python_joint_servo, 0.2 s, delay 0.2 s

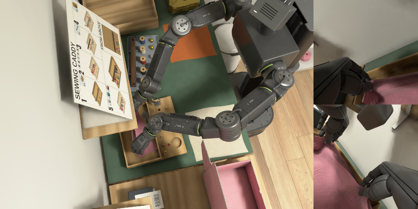R joints 95 -2 -116 53 -120 33 -115, 714 84 70, 28 10 -95, 90 31 30, 0, tips 12 34 105, 17 46 105, 2 43 107, -10 39 102, -23 40 92. L joints 101 28 -122 69 54 -54 88, 726 244 68, 21 10 -97, -88 -41 -24, 0, tips 14 -35 105, 17 -47 105, 4 -44 106, -11 -38 103, -23 -40 91. Torso joints 613. Base. Camera 674 594 1458, -7 -35 -93, -95 30 -4
right.servo_j([1.658, -0.028, -2.021, 0.922, -2.099, 0.575, -2.012])
right.gripper.move(0.000)
right.move_thumb(0.012, 0.034, 0.105)
right.move_index(0.017, 0.046, 0.105)
right.move_middle(0.002, 0.043, 0.107)
right.move_ring(-0.010, 0.039, 0.102)
right.move_little(-0.023, 0.040, 0.092)
left.servo_j([1.765, 0.483, -2.131, 1.198, 0.946, -0.938, 1.538])
left.gripper.move(0.000)
left.move_thumb(0.014, -0.035, 0.105)
left.move_index(0.017, -0.047, 0.105)
left.move_middle(0.004, -0.044, 0.106)
left.move_ring(-0.011, -0.038, 0.103)
left.move_little(-0.023, -0.040, 0.091)
torso.move(0.613)
base.move(0.000, 0.000, 0.000)

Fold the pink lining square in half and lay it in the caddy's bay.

right.servo_j([1.546, -0.066, -1.956, 0.776, -2.223, 0.521, -2.015])
right.move_thumb(0.013, 0.049, 0.100)
right.move_index(0.017, 0.040, 0.103)
right.move_middle(0.004, 0.036, 0.104)
right.move_ring(-0.010, 0.038, 0.102)
left.servo_j([1.680, 0.418, -2.119, 1.053, 0.907, -0.880, 1.535])
left.move_thumb(0.014, -0.049, 0.100)
left.move_index(0.017, -0.041, 0.103)
left.move_middle(0.004, -0.039, 0.103)
left.move_ring(-0.011, -0.039, 0.102)
